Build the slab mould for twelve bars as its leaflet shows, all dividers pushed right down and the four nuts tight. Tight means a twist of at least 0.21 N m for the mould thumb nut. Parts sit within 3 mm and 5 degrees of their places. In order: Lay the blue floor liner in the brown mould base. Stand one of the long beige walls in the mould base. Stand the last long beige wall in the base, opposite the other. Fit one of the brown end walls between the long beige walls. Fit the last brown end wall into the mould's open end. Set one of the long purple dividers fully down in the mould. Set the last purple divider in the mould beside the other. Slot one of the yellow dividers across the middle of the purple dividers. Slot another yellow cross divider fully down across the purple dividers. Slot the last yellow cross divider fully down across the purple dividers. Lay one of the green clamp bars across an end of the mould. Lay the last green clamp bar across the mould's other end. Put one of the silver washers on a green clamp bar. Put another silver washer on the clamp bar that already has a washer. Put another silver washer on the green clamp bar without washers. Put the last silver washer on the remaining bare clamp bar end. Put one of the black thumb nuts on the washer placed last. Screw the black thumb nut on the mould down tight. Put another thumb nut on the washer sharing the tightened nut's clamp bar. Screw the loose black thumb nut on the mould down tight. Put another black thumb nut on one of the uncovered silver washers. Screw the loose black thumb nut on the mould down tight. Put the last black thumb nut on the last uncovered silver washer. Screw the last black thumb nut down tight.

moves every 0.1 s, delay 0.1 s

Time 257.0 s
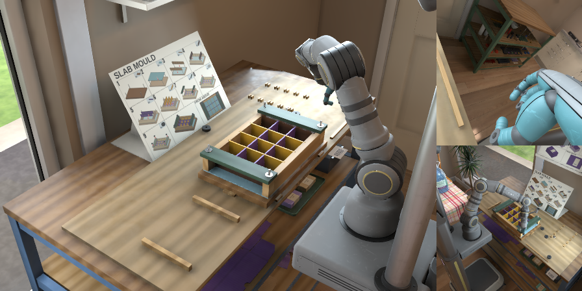C534 R596683572501599511599500489018t514518590i514561591m505537562e569613491

B482447499
B485455499
B489468500
B494483500
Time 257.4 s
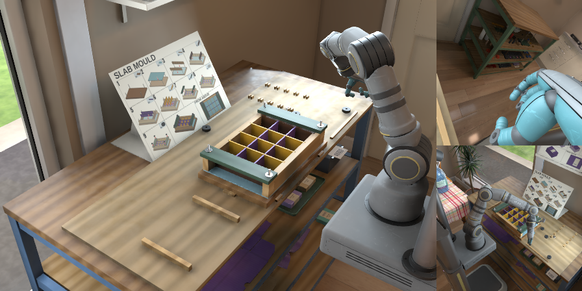C534 R615683586501599511599500489018t514518590i514561591m505537562e590613506

hold
hold
hold
hold
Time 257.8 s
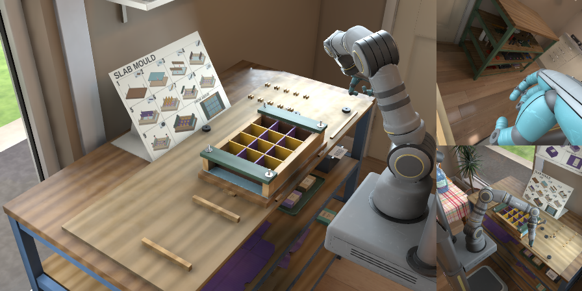C534 R616683586501599511599500489018t514518590i514561591m505537562e592613506

hold
hold
R496502504500498500500
R490506508499495500500
R480512517499490500500
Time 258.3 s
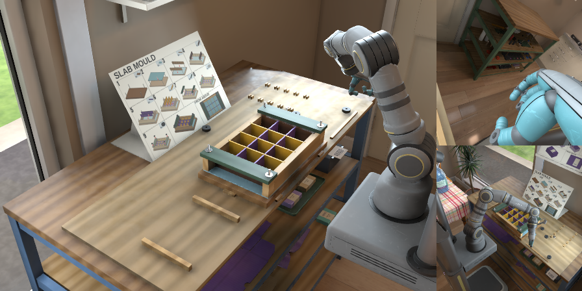C534 R615684586501599511599500490018t514518590i514561591m505537562e591613507

R470517524498486500500
R461522533498481500500
R455526537497478500500
R451528541497475500500
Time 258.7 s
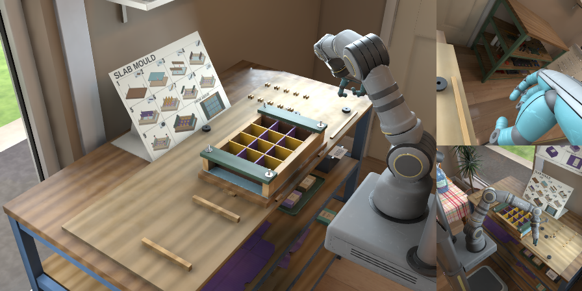C534 R605689595500600509600500506018t514518590i514561591m505537562e585619513

R449529541497475500500
R449529542497475500500
R449530542497475499500
R449529542498474499500
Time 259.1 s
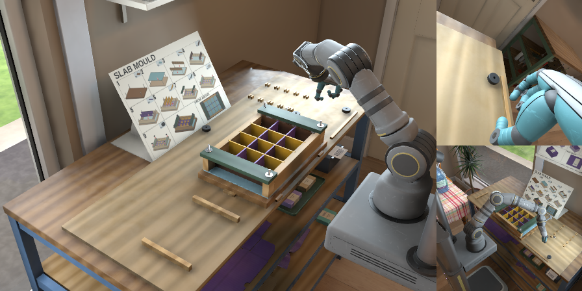C534 R589699608499600504594500534018t514518590i514561591m505537562e580630523

R449529541498474499500
R453527538498476500500
R459523534499479500500
R469517526499484500500
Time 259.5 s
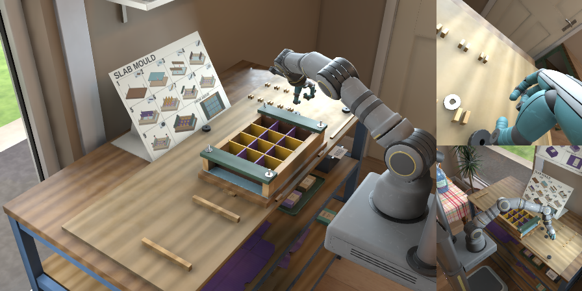C534 R572708622500600501581500559018t514518590i514561591m505537562e578645533

R478511518500489500500
R488506510
hold
hold
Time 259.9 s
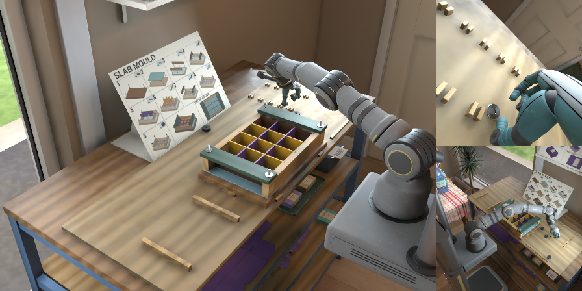C534 R565712627500600500573500569018t514518590i514561591m505537562e579653537

hold
hold
R500505500500499500500
R499510499
R499513499
